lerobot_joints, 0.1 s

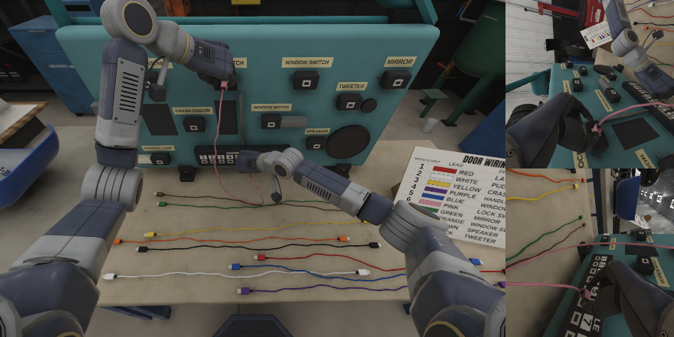R joints 24 58 -82 74 56 -32 -58, 627 20 150, 71 1 -70, -2 100 0, 6, tips 15 33 125, 15 64 126, 6 43 72, -10 40 64, -21 40 58. L joints 13 75 -22 75 57 -91 -72, 634 80 462, 69 -2 -73, 4 100 1, 11, tips 15 -29 124, 15 -65 126, 6 -44 74, -10 -40 66, -21 -40 59. Torso joints 591. Base. Head 0 48. Camera 114 0 711, 67 0 -75, 0 -100 0
{"right_j1.pos": 24.0, "right_j2.pos": 57.9, "right_j3.pos": -82.5, "right_j4.pos": 74.0, "right_j5.pos": 55.8, "right_j6.pos": -32.0, "right_j7.pos": -57.9, "right_grip.pos": 6, "right_thumb_x.pos": 14.8, "right_thumb_y.pos": 32.8, "right_thumb_z.pos": 124.5, "right_index_x.pos": 15.2, "right_index_y.pos": 64.3, "right_index_z.pos": 125.6, "right_middle_x.pos": 6.3, "right_middle_y.pos": 43.3, "right_middle_z.pos": 71.6, "right_ring_x.pos": -9.7, "right_ring_y.pos": 40.2, "right_ring_z.pos": 63.7, "right_little_x.pos": -21.4, "right_little_y.pos": 39.6, "right_little_z.pos": 57.6, "left_j1.pos": 12.5, "left_j2.pos": 75.0, "left_j3.pos": -22.3, "left_j4.pos": 75.4, "left_j5.pos": 57.0, "left_j6.pos": -91.3, "left_j7.pos": -72.4, "left_grip.pos": 11, "left_thumb_x.pos": 14.7, "left_thumb_y.pos": -28.9, "left_thumb_z.pos": 124.4, "left_index_x.pos": 15.3, "left_index_y.pos": -65.4, "left_index_z.pos": 125.8, "left_middle_x.pos": 6.4, "left_middle_y.pos": -43.7, "left_middle_z.pos": 73.9, "left_ring_x.pos": -9.8, "left_ring_y.pos": -40.4, "left_ring_z.pos": 65.8, "left_little_x.pos": -21.2, "left_little_y.pos": -39.6, "left_little_z.pos": 59.1, "t1.pos": 591.3, "forward.pos": 0.0, "left.pos": 0.0, "turn_left.pos": 0.0, "pan.pos": 0.0, "tilt.pos": 48.0}

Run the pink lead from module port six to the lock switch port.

{"right_j1.pos": 24.0, "right_j2.pos": 57.9, "right_j3.pos": -82.5, "right_j4.pos": 74.0, "right_j5.pos": 55.8, "right_j6.pos": -32.0, "right_j7.pos": -57.9, "right_grip.pos": 5, "right_thumb_x.pos": 14.7, "right_thumb_y.pos": 33.4, "right_thumb_z.pos": 124.4, "right_index_x.pos": 15.1, "right_index_y.pos": 62.9, "right_index_z.pos": 124.9, "right_middle_x.pos": 6.3, "right_middle_y.pos": 43.2, "right_middle_z.pos": 72.5, "right_ring_x.pos": -9.8, "right_ring_y.pos": 40.2, "right_ring_z.pos": 63.8, "right_little_x.pos": -21.1, "right_little_y.pos": 39.4, "right_little_z.pos": 57.9, "left_j1.pos": 12.5, "left_j2.pos": 75.0, "left_j3.pos": -22.3, "left_j4.pos": 75.4, "left_j5.pos": 57.0, "left_j6.pos": -91.3, "left_j7.pos": -72.4, "left_grip.pos": 11, "left_thumb_x.pos": 14.8, "left_thumb_y.pos": -28.6, "left_thumb_z.pos": 124.4, "left_index_x.pos": 16.0, "left_index_y.pos": -65.0, "left_index_z.pos": 125.7, "left_middle_x.pos": 6.5, "left_middle_y.pos": -44.0, "left_middle_z.pos": 73.3, "left_ring_x.pos": -9.9, "left_ring_y.pos": -40.5, "left_ring_z.pos": 65.7, "left_little_x.pos": -21.8, "left_little_y.pos": -39.7, "left_little_z.pos": 58.7, "t1.pos": 591.3, "forward.pos": -0.1, "left.pos": 0.0, "turn_left.pos": 0.0, "pan.pos": 0.2, "tilt.pos": 48.0}
